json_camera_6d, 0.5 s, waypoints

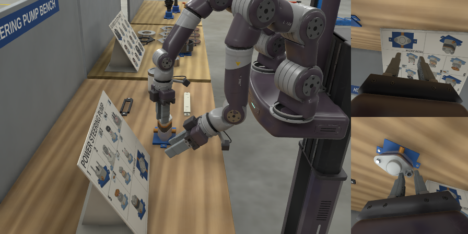R -48 3 1333, -3 89 46, 51 41 -75, 27. L -9 91 1078, -76 49 43, -20 45 -87, 45. Base. Camera 729, 2 -89 -46
{"right": {"position": [-0.048, 0.003, 1.333], "rotation": [0.857, -0.212, 0.470, 0.515, 0.411, -0.753], "gripper": 0.027}, "left": {"position": [-0.009, 0.091, 1.078], "rotation": [0.619, 0.745, 0.249, -0.196, 0.454, -0.869], "gripper": 0.045}, "base": [0.000, 0.000, 0.000]}

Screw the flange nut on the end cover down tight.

{"right": {"position": [-0.044, 0.005, 1.332], "rotation": [0.345, -0.421, 0.839, 0.938, 0.180, -0.295], "gripper": 0.022}, "left": {"position": [-0.009, 0.090, 1.079], "rotation": [0.619, 0.744, 0.252, -0.189, 0.453, -0.871], "gripper": 0.045}, "base": [0.000, 0.000, 0.000]}
